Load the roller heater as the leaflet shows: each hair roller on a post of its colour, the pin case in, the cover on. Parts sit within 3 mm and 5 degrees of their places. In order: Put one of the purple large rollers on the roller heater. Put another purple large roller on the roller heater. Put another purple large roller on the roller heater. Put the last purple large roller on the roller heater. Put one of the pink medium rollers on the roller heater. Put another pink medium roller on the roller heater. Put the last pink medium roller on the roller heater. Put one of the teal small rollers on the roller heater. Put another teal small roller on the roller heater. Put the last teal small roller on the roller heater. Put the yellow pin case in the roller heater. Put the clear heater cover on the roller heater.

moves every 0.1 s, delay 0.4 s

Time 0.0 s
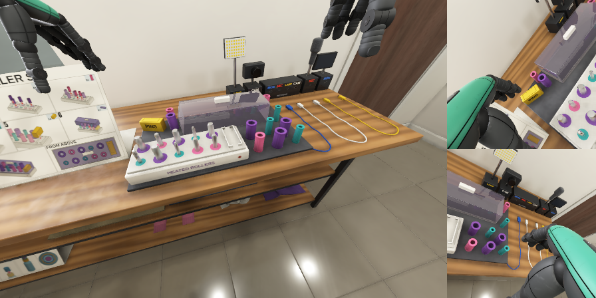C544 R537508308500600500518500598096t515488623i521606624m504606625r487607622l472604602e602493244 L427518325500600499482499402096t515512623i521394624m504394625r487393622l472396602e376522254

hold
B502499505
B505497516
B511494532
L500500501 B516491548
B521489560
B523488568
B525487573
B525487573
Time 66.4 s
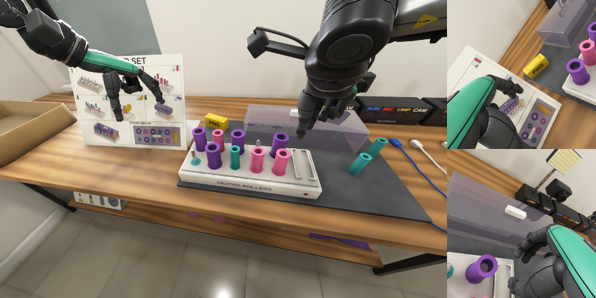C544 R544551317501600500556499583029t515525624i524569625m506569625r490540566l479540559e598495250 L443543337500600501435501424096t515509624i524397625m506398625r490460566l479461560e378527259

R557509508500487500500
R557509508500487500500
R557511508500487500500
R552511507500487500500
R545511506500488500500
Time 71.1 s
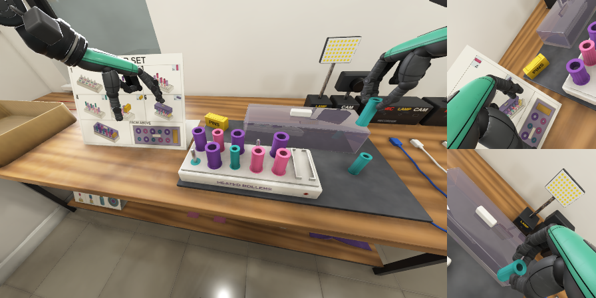C544 R576540325500600500501500600016t515530624i524562625m506562625r490541556l478541551e618508227 L443542337500600501435501424096t515509624i524397625m506398625r490460566l479461560e378527259

R445501498500495501500e478485523
R445503497500495501500
R446506497500496500500
R451509498500496500500
R459511499500496500500
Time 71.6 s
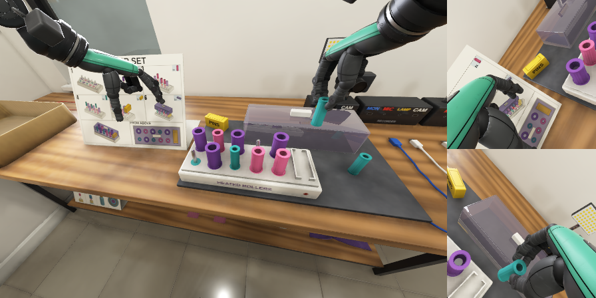C544 R548538324500600500493500600016t515530624i524562625m506561625r490543556l478542551e610499238 L443543337500600500435501424096t515509624i524397625m506398625r490460566l479461560e378527259

R472512499501497501500
R484512499501497501500
R494507499
R498502499
hold
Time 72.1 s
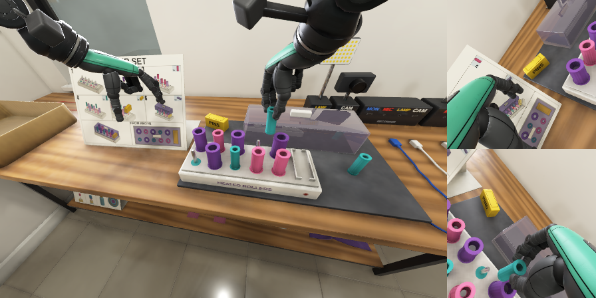C544 R522542323501600499485501599016t515530624i524562625m506561625r490543556l478542551e597494250 L443543337500600501435501424096t515509624i524397625m506398625r490460566l479461560e378527259

hold
R502502501500500503500
R503505502500500505500
R503509502
R501511501e501501500
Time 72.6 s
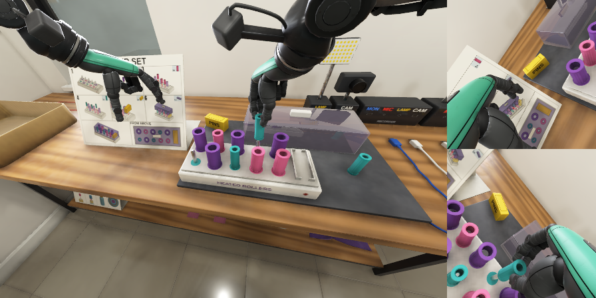C544 R517545323500600500482500598016t515530624i524562625m506561625r490543556l478542551e595495253 L443543337500600501435501424096t515509624i524397625m506398625r490460566l479461560e378527259

R500515500t500512497m501496499
R500519499
R500521499
R500520500
R500515500
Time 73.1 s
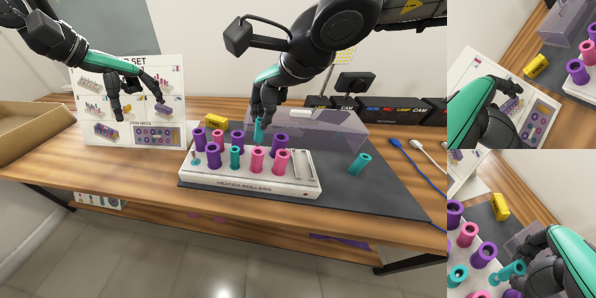C544 R518549323495600500482499598016t515530624i524562625m506561625r490543556l478542551e597497252 L443543337500600501435501424096t515509624i524397625m506398625r490460566l479461560e378527259

R500511500
hold
hold
hold
Rt501509498i499495499m499496499
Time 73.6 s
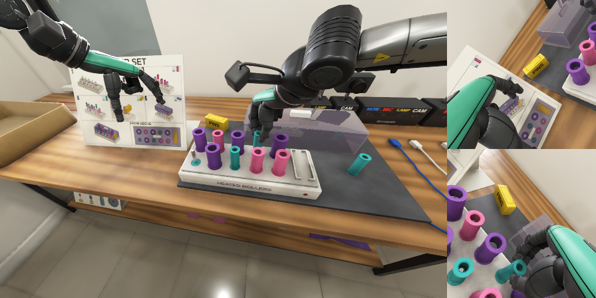C544 R518559323495600500482499598016t514530624i524562625m507562625r490543556l478542551e598500254 L443543337500600501435501424096t515509624i524397625m506398625r490460566l479461560e378527259

Rt500503499i500498499m500499499
R500499500t500499500i500501500m500501500
Rt500499500m501502500
Rt500499500i500502500m500502500
R500498499t500498500i500503500m500503500
R501491499t500495500i500506500m500506500r500499501l500499501
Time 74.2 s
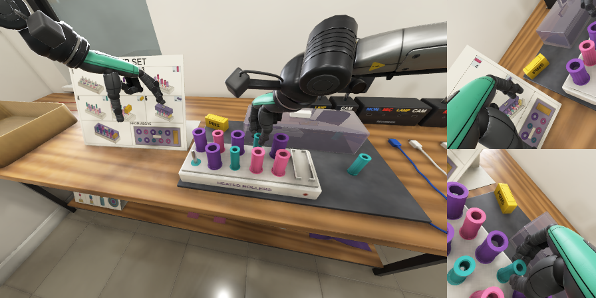C544 R518560324495600500482499598018t514529624i524562625m507562625r490543556l478542551e598501254 L443543337500600501435501424096t515509624i524397625m506398625r490460566l479461560e378527259

R505484499t501496500m500505500r500499502
R518482497499501500500t501498500i500503500r500498506l500499504
R533485494499502499500r500499504l501499503e519499478
R545491491500502499500l501499506e527504470
R552497490500502499500r501498503
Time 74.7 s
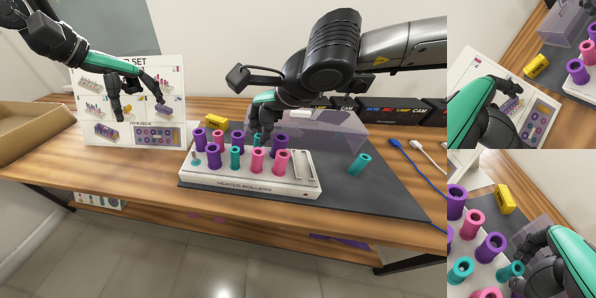C544 R518558323495600500482499598027t514525625i524567626m507568625r490542556l478541551e598500254 L443543337500600501435501424096t515509624i524397625m506398625r490460566l479461560e378527259

R555502490500502499500r501498504l501499504
R554505490499502499500r500499503l500500502
R554507490499502499500r500500502
R554508491499502498500r500501501l500500501e520518465
R553510491500502498500r500501501
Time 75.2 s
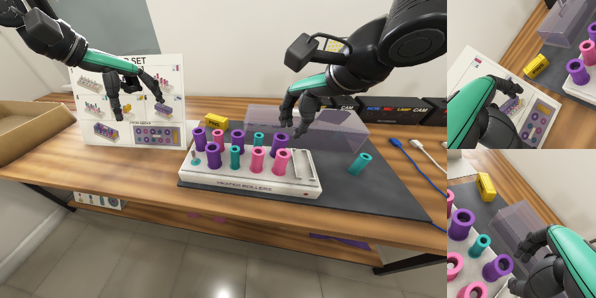C544 R539552320497600500486499599030t515524625i524569626m507570625r490540562l478539558e609502242 L443543337500600501435501424096t515509624i524397625m506398625r490460566l479461560e378527259

R551510490500502499500r500501501
R547512491499502499500
R541512493499502499500
R529512495500502499500
R518511496
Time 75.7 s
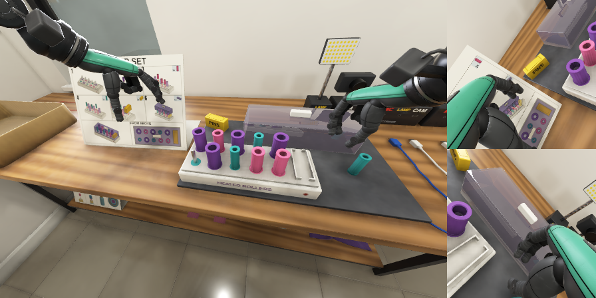C544 R566557315498600500489500599030t515524625i524569626m507570625r490540565l479539560e621513224 L443543337500600501435501424096t515509624i524397625m506398625r490460566l479461560e378527259

R509506498500501499500
hold
hold
hold
R499503501
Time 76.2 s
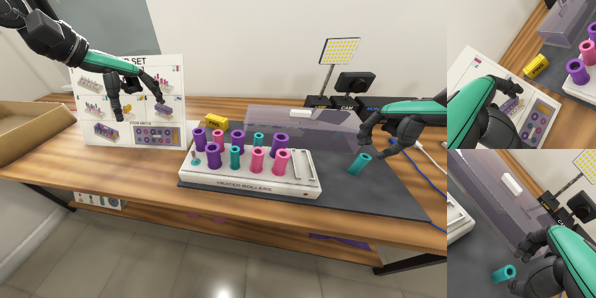C544 R583563312499600500492500600030t515524625i524569626m507570625r490540566l479539560e625522213 L443543337500600501435501424096t515509624i524397625m506398625r490460566l479461560e378527259

R499507502500499500500
R499511502
R499513501
R500513500
R500512499
R500509499
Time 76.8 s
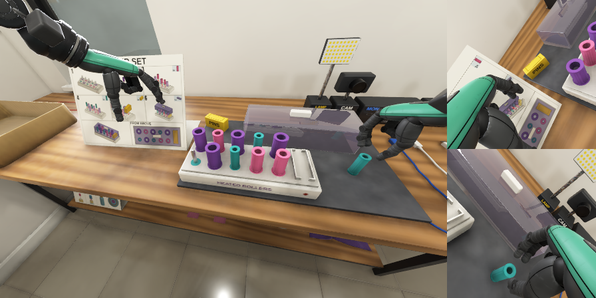C544 R583564312500600500492500600030t515524625i524569626m507570625r490540566l479539560e625522213 L443543337500600501435501424096t515509624i524397625m506398625r490460566l479461560e378527259

R500505500
R500502500
R500501500
hold
hold
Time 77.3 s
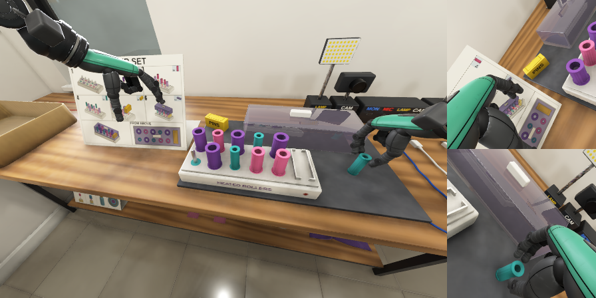C544 R583570313500600500491500600030t515524625i524569626m507570625r490540566l479539560e625524213 L443543337500600501435501424096t515509624i524397625m506398625r490460566l479461560e378527259

Rt500503500i500497500m499497500
Rt500506500i500494500m499495500
Rm500495500
Rt500505500i500494500m500495500
Rt500505500i500494500m500495500
Rt500500499i500499500m500495500
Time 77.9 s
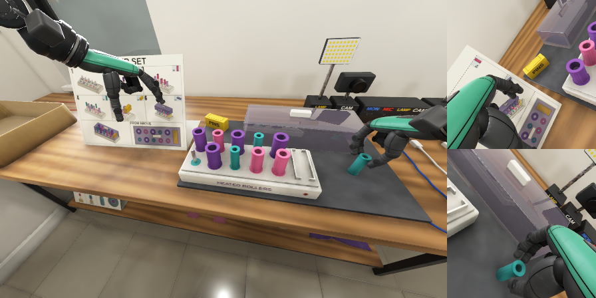C544 R583571313500600500492500600027t515526625i524568626m506568625r490540566l479539560e625524213 L443543337500600501435501424096t515509624i524397625m506398625r490460566l479461560e378527259

Rt500500499
Rt501507498i499496499m500498499
Rt501513497i499493498m500497498r500500497l500500498
Rm500498498l501500497
R500498500t501510498m500497498
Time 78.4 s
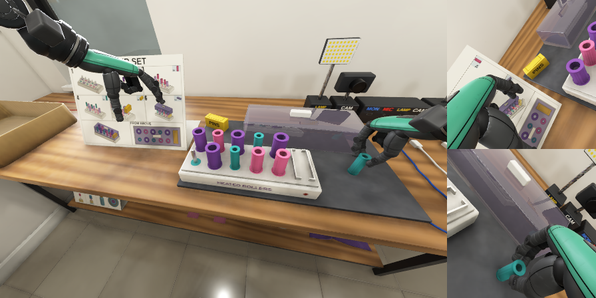C544 R583571313500600500492500600018t515528625i524562626m506561626r490540566l479539560e625524213 L443543337500600501435501424096t515509624i524397625m506398625r490460566l479461560e378527259

R498488500500499499500r500500497l501501497
R494476500500498499500
R483465500500496500500t502510498r500500497l500500498e496485509
R472460500500495500500m500496499r500500497l500500498e495479513
R462461501500494500500t502511497l500500498e492475519
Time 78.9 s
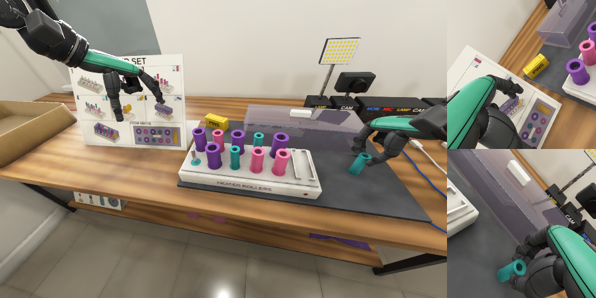C544 R583571313500600500492500600016t514530624i524562626m506562625r491540563l479539557e625524213 L443543337500600501435501424096t515509624i524397625m506398625r490460566l479461560e378527259

R456466502500494500500r499501497l500501498
R452472502500494500500t502512497i499493498l500501498
R449476502500493500500m499495498
R447480502500493500500i498493498r500501499l500501499
R446483502500493501500l500501499e479475528
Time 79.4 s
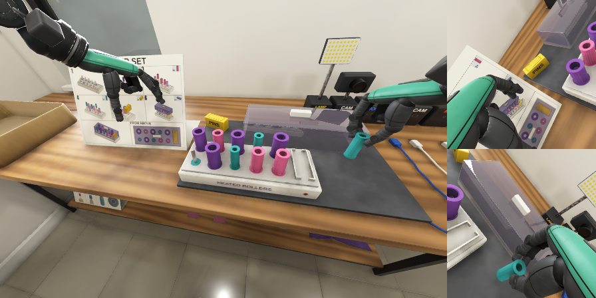C544 R570553313501600500483500599016t515530625i524562626m507562625r491540559l479540553e623516218 L443543337500600501435501424096t515509624i524397625m506398625r490460566l479461560e378527259

R446486502500493501500e477476527
R446488502500493500500t502513497i499492498r500502499e474478528
R445490502500494500500e472481529
R444492502500494501500t501513496e469482528
R444494502500493501500e467484527
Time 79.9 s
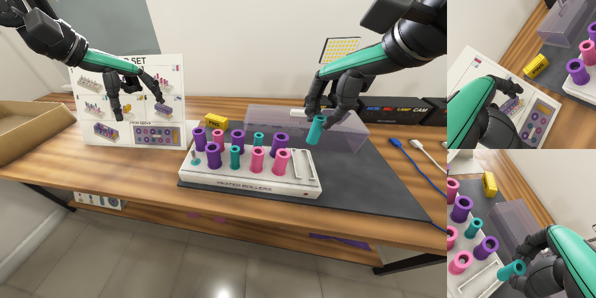C544 R543542314501600500472500596016t515531625i524562626m506561625r490542556l478542551e614503232 L443543337500600501435501424096t515509624i524397625m506398625r490460566l479461560e378527259

R444495502501493500500e465487526
R444497502501493500500e463489525
R444500502500493501500e462492524
R444503502500493501500
R446506502500493501500
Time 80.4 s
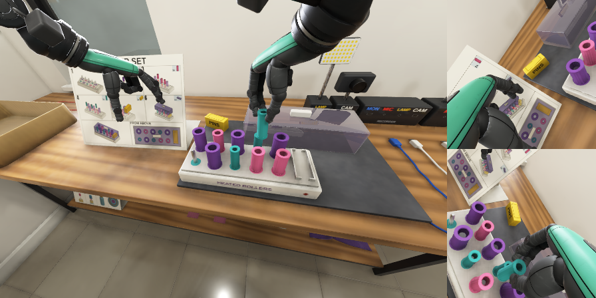C544 R514538315501600499460501592016t515531625i525562626m506561625r490543556l478542551e599493247 L443543337500600501435501424096t515509624i524397625m506398625r490460566l479461560e378527259

R451510502501493500500
R459514502501493500500
R473516501501495501500
R486515501500497501500
R496509501500498501500
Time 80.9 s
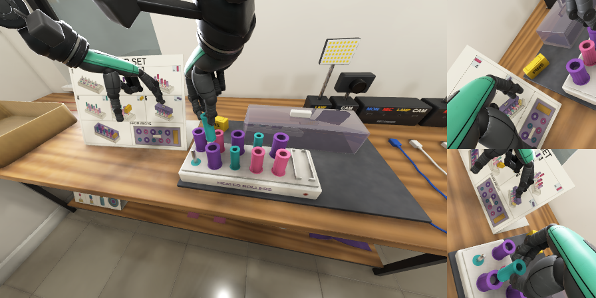C544 R485539317501600499449501586016t515531624i525562626m506561625r490543556l478542551e578489260 L443543337500600501435501424096t515509624i524397625m506398625r490460566l479461560e378527259

hold
hold
hold
Rt502512497i498491497
hold
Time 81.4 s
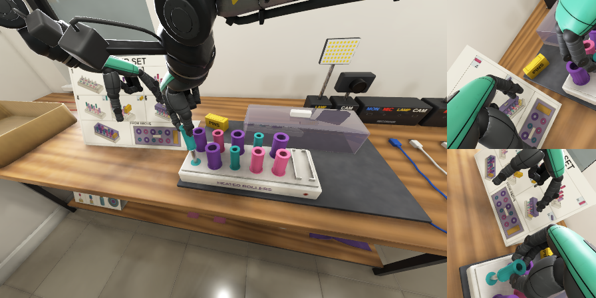C544 R475546317501600499443501582016t514531624i525562626m506561625r490543556l478542551e569493266 L443543337500600501435501424096t515509624i524397625m506398625r490460566l479461560e378527259

R501501499501500501500
R502503499502500504500e508499497
R502506499502500505500
R501509499
R500513499500500501500
R500517500
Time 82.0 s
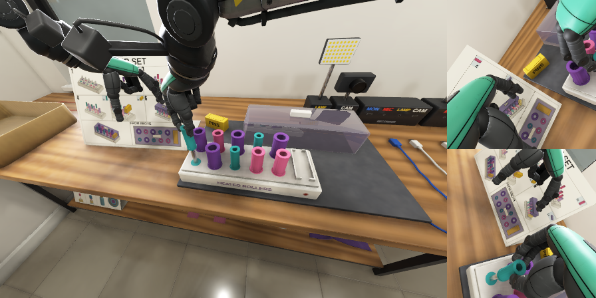C544 R475546317500600500443500582016t514530625i524561626m506561625r490543556l478542551e569493266 L443543337500600501435501424096t515509624i524397625m506398625r490460566l479461560e378527259

R500519500
R500520500
R500517500
R500512500
R500506499
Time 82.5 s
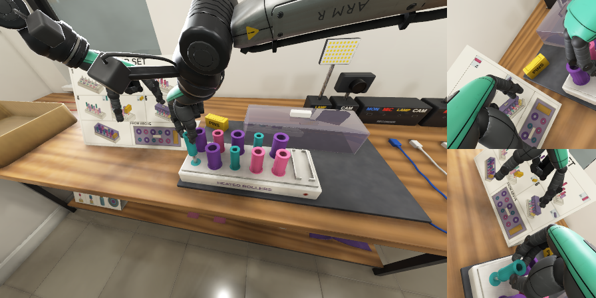C544 R476552317495600501443496582016t514530625i524561626m506561625r490543556l478542551e572494266 L443543337500600501435501424096t515509624i524397625m506398625r490460566l479461560e378527259

R500503499
hold
hold
Rt502510498i499494498m500497499
R501499500t501503499i499498499m500499499
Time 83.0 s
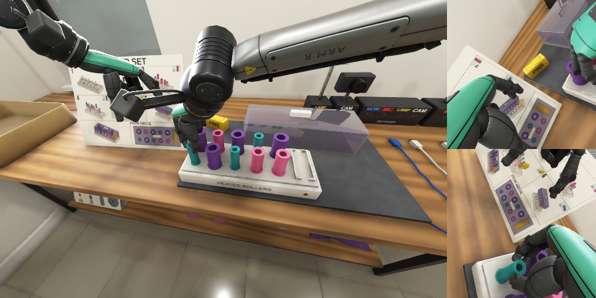C544 R476559317495600501443496582016t514530625i524561626m506561625r490543556l478542551e571496267 L443543337500600501435501424096t515509624i524397625m506398625r490460566l479461560e378527259

Rt500499500i500501500m500501500
R500499500t500499500i500501500m500501500
Rt500499500i500502500m500502500
R500498500t500498500i500502500m500503500 L502500499500499500500
R502490499500501500500t500495500i500507500m500506500r500499501l500499501 L511500496500497500500
R507481498500502500500r500499502l500500503e505491493 L523500493500494500500
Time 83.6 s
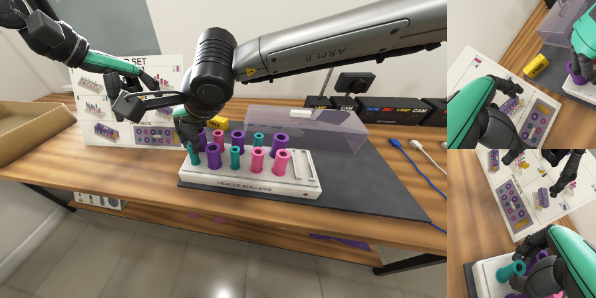C544 R476560317495600501443496582018t515529625i524562626m506562625r490543556l478542551e572497267 L443543337500600501435501424096t515509624i524397625m506398625r490460566l479461560e378527259

R520475496500503500500t501497500i500504500r500498506l501498505e517488486 L534502493500489500500
R534473493500505500500t501500500r500499504l500499503e527489481 L540504495500484500500
R545475491499506499500r500499507l501498505e536492477 L540507500500482500500
R550476490499506499500r500499505e539495474 L535507505500481500500
R552478490499505499500e540498471 L529507508500481500500
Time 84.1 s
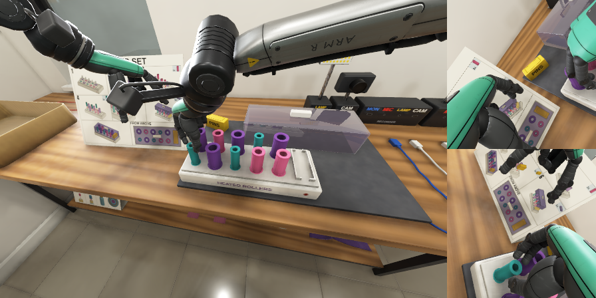C544 R477556317495600501444496583028t514525625i524569626m506568625r490542557l478541552e573495266 L448543336500600500438501421096t515509624i524397625m506398625r490460566l479461560e379527260

R553480489499505499500l500500502 L525508510500480500500
R553481489499505499500r500500501l500500501 L522508512500480500500
R553481490499505499500 L521510514500481500500
R553481490499505499500e532510467 L519510515501481500500
R553482489499506499500e530515469 L517510515501481500500
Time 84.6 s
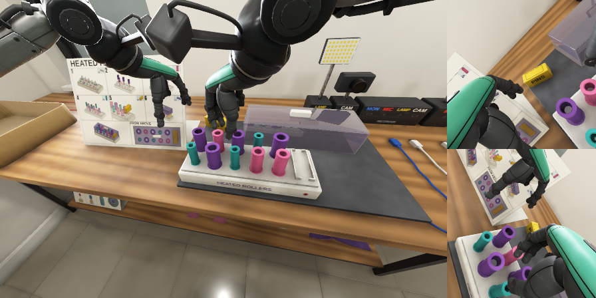C544 R499543313496600501452497588030t515525625i524570626m506569625r490540565l479539559e590491254 L466546337500600500465500406096t515509624i524397625m506398625r490460566l479461560e387524273

R554483489500506499500e529522471 L515509516500481500500
R555484490499505499500e525521471 L514509517500481500500
R555484490499505499500e521519470 L513510518500481500500
R554483490499505499500e518521474 L512510518500481500500
R554484489499506499500 L511511518500481500500
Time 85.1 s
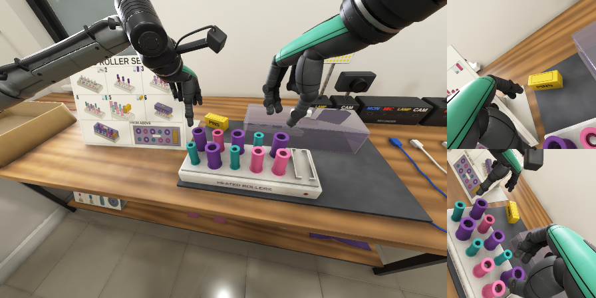C544 R526533307497600501461498592030t515525625i524570626m506569625r490540566l479539560e608496237 L476551344500600500500500400096t515509624i524397625m506398625r490460566l479461560e400523284

R555484490499506499500 L511511519501481500500
R555484490499506498500 L510511520501481500500
R553484490499505498500 L508510520500481500500
R549486491499505499500 L507511520500481500500
R543488492499506499500 L506511520500481500500
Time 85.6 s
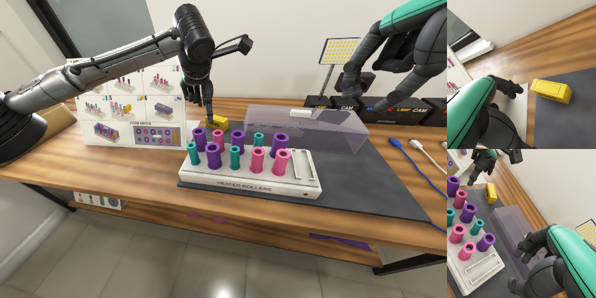C544 R554525302498600501470498595030t515525625i524570626m506569625r490540566l479539560e620508223 L483557353500600499534499406096t515509624i524397625m506398625r490460566l479461560e415522293

R533492494499505499500 L505511520501481500500
R522494495499504499500 L503511520501481500500
R511497498 L501511518500483500500
R504498499 L499509516500485500500
L498507512501489500500
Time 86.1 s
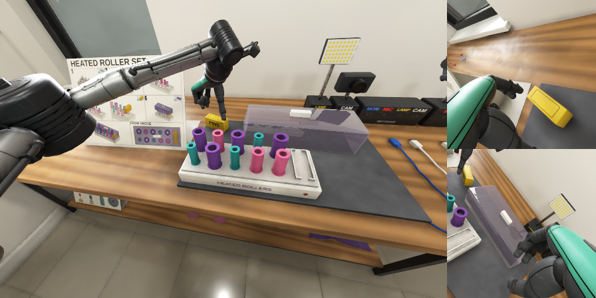C544 R580518297499600500480500598030t515525625i524570626m506569625r490540566l479539560e623515212 L487563364500600499563499423096t515509624i524397625m506398625r490460566l479461560e432524298

L498505507501492500500
L498502503
hold
hold
hold
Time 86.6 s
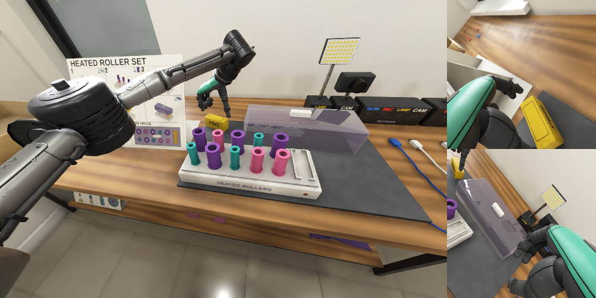C544 R586517296500600499483501599030t515525625i524570626m506569625r490540566l479539560e624516211 L487568373500600499583500444096t515509624i524397625m506398625r490460566l479461560e447526299

L499506499501501500500
L499512499
L499516499500501500500
L499515500
L499512500
L500509499
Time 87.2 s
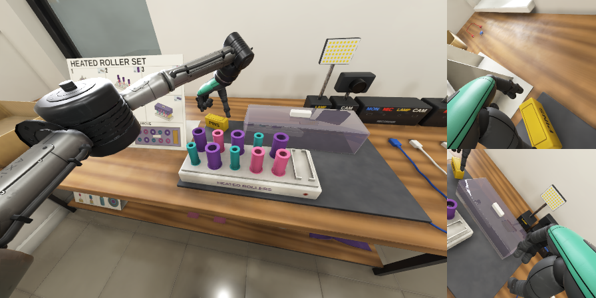C544 R586517296500600499483501599030t515525625i524570626m506569625r490540566l479539560e624516211 L487569373500600500584500446096t515509624i524397625m506398625r490460566l479461560e448527299

L500504499
Le499497500
hold
hold
Lt500495500i499503500m500503500
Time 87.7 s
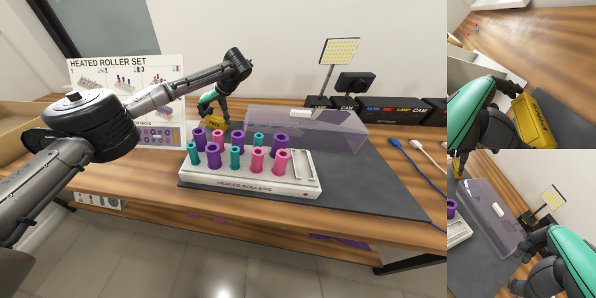C544 R586517296500600499483501599030t515525625i524570626m506569625r490540566l479539560e624516211 L486577373500600500584500445096t515509624i524397625m506398625r490460566l479461560e447531299

Lt500493500i499505500m500505500
Li500505500m500505500
Lt499499500i501500500m500505500
Lt500495501i500501500m500501500
Lt500487502i499505501m500504500r500500498l500500498
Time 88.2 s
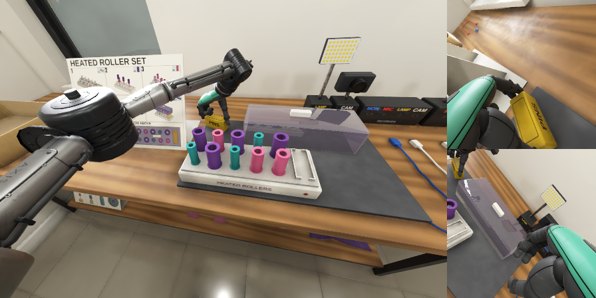C544 R586516296500600499483501599030t515525625i524570626m506569625r490540566l479539560e624516211 L486577373500600500584500446092t516507624i524400626m506399625r490460566l479461560e446530299

Lt501480501i499509501m500507500r500500497l500500497
Lt501479501i500510502m500510500l501500497
L500498500r500500497l501499497
L501487499500502500500t500481501i500511502r500500497
L502474497500504500500l500500498
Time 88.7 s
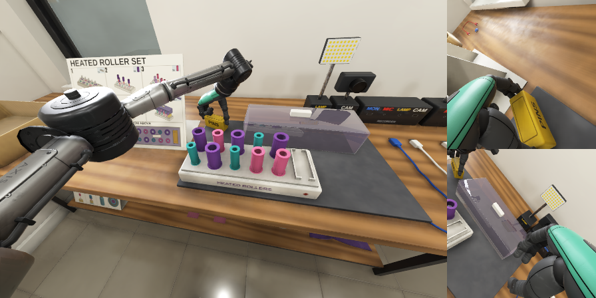C544 R586516296500600499483501599030t515525625i524570626m506569625r490540566l479539560e624516211 L486577373500600500584500446087t515503624i524401625m506402625r490460565l479461559e446530299

L506461492499508500500r500500497l500500498
L512454486499511501500
L520454478498514501500t501481501r500499497l500499498
L526461471498516501500e497479497
L531470466498518501500e498481497
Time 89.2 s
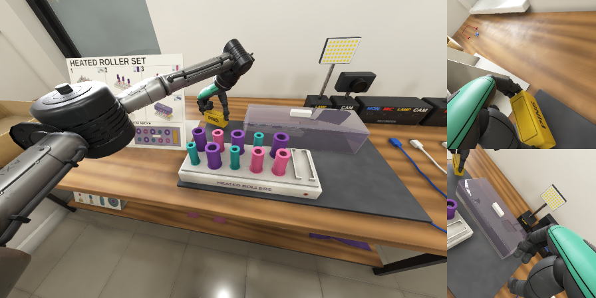C544 R586516296500600499483501599030t515525625i524570626m506569625r490540566l479539560e624516211 L487570372500600500582500442085t515502624i524401625m506402625r490460561l479460555e446528299

L533476464498519502500r500499498l500499498e500477495
L535484463497519502500e504475494
L536488462497519502500e507474493
L536493462497519502500i499510501r499499499e507480493
L536495462497520502500e509487495
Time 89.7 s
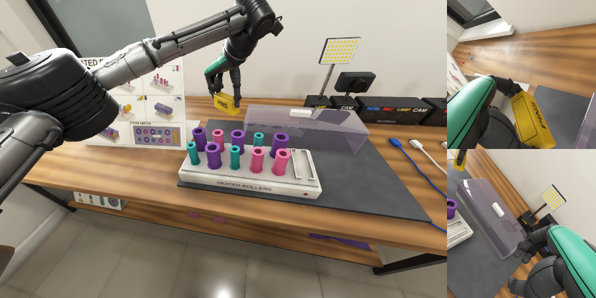C544 R586516296500600499483501599030t515525625i524570626m506569625r490540566l479539560e624516211 L499550359498600497563499422085t515502624i524402626m506402625r490459558l479459552e444518298

L536497462498520502500e511491497
L536501461498519502500
L536499462498519502500
L536499462498519502500
L535499462499519502500
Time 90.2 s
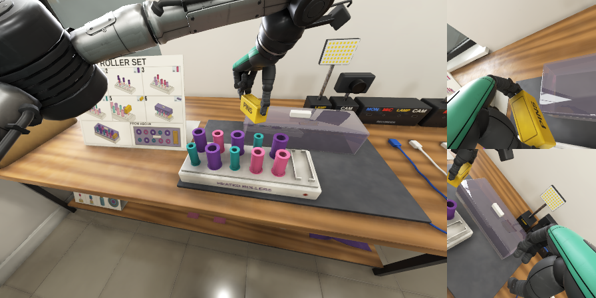C544 R586517296500600499483500599030t515525625i524570626m506569625r490540566l479539560e624516211 L518546340492600495532497405085t515502624i524402625m506402625r490458556l478459551e447507295

L534500463499518502500
L530504468499516502500e518498495
L524510474499513502500
L514520484500509501500
R499500500 L506530493500505500500
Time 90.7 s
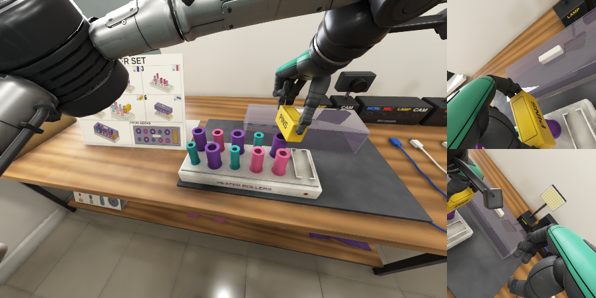C544 R586516296500600499483501599030t515525625i524570626m506569625r490540566l479539560e624516211 L536546320486599496499496400085t515502624i524402625m506402625r490458556l478459551e456506293

L501529499
L500522500
L500511500
hold
hold
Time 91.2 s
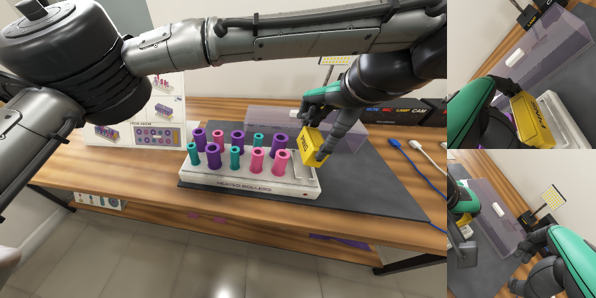C544 R586517296500600499483501599030t515525625i524570626m506569625r490540566l479539560e624516211 L545556311483599498481495402085t515502624i524402625m506402625r490458556l478459551e463508293

L499500500
Lt502481501m499510500r500499500
L498501500499500500500
L498502500499501500500
L498504500
